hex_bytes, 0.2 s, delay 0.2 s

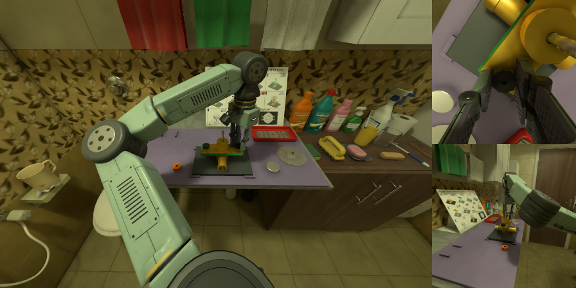R 83 335 396, 1 100 0, -61 0 79, 25. Base. Camera 439, 0 65 76, 100 0 0

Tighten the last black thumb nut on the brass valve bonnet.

8047FB80080180273EAB0800800800
